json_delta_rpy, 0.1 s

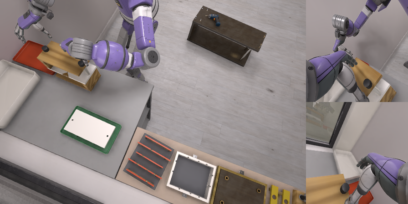R 521 -76 1057, 22 -4 -98, 91 -36 22, 96, tips 15 -18 120, 21 98 125, 4 99 125, -12 100 122. L 437 150 1058, 6 -22 -97, 0 98 -22, 96, tips 15 18 120, 21 -98 125, 4 -99 125, -13 -100 121. Base. Camera 557 739 1721, -28 -22 -94, -68 73 3

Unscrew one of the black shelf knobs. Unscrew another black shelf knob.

{"right": {"position": {"x": 0.1, "y": 1.2, "z": -1.6}, "rotation": {"roll": 0.6, "pitch": 1.4, "yaw": -2.7}, "grip": 0.88, "thumb": {"thumb_x": 0.0, "thumb_y": 3.1, "thumb_z": 1.1}, "index": {"index_x": 0.0, "index_y": -5.0, "index_z": -0.2}, "middle": {"middle_x": 0.0, "middle_y": -3.8, "middle_z": 0.0}, "ring": {"ring_x": 0.0, "ring_y": -4.0, "ring_z": 0.0}}, "left": {"position": {"x": 0.6, "y": -1.0, "z": -2.0}, "rotation": {"roll": 1.7, "pitch": 0.0, "yaw": -3.7}, "grip": 0.88, "thumb": {"thumb_x": 0.0, "thumb_y": -3.2, "thumb_z": 0.8}, "index": {"index_x": 0.0, "index_y": 5.6, "index_z": -0.1}, "middle": {"middle_x": 0.0, "middle_y": 3.8, "middle_z": 0.1}, "ring": {"ring_x": 0.0, "ring_y": 4.7, "ring_z": 0.1}}}
